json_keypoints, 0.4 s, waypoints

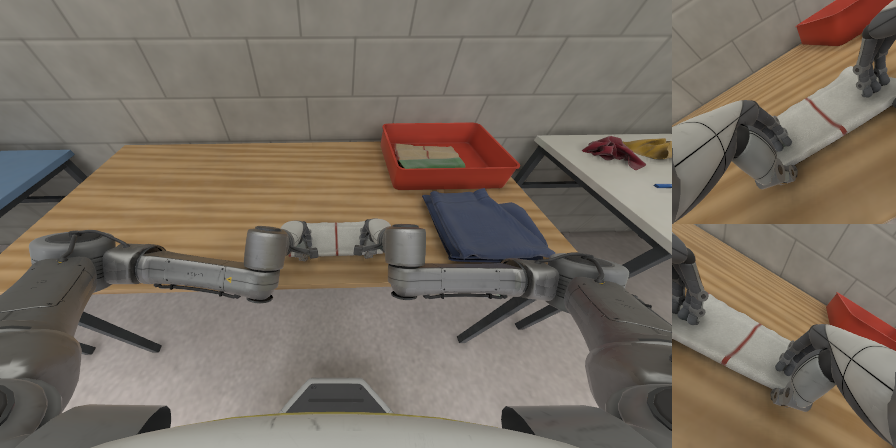R 520 -89 19, 9 14 -99, 100 2 10, 27, tips 15 26 134, 25 69 136, 7 71 135, -12 73 131. L 512 90 18, 9 -14 -99, -100 2 -9, 30, tips 14 -25 134, 25 -71 135, 6 -72 135, -11 -72 131. Base. Head 0 49. Camera 131 0 567, 66 0 -75, 0 -100 0
{"right": {"points": [509.4, -105.7, 136.9, 496.8, -89.2, 16.3, 544.0, -88.1, 20.9], "thumb": [14.6, 26.5, 134.5], "index": [25.0, 69.2, 135.7], "middle": [6.6, 71.2, 135.2], "ring": [-11.8, 72.9, 131.1]}, "left": {"points": [501.6, 107.0, 136.6, 487.1, 90.5, 16.0, 537.3, 89.6, 20.6], "thumb": [14.4, -25.2, 134.1], "index": [24.6, -71.4, 135.3], "middle": [6.3, -72.3, 135.1], "ring": [-11.1, -71.9, 131.3]}, "base": [0.0, 0.0, 0.000], "head": [0.001, 0.848]}

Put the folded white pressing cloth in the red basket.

{"right": {"points": [510.7, -105.3, 133.9, 510.7, -88.8, 14.0, 542.9, -88.3, 18.4], "thumb": [15.8, 33.9, 134.6], "index": [25.1, 59.6, 135.7], "middle": [6.6, 63.2, 135.2], "ring": [-11.8, 66.4, 131.1]}, "left": {"points": [503.5, 106.6, 133.7, 500.0, 90.0, 13.4, 537.7, 89.5, 18.3], "thumb": [15.5, -31.2, 134.2], "index": [24.7, -63.5, 135.4], "middle": [6.3, -65.0, 135.1], "ring": [-11.1, -63.9, 131.3]}, "base": [-0.8, 0.1, 0.000]}
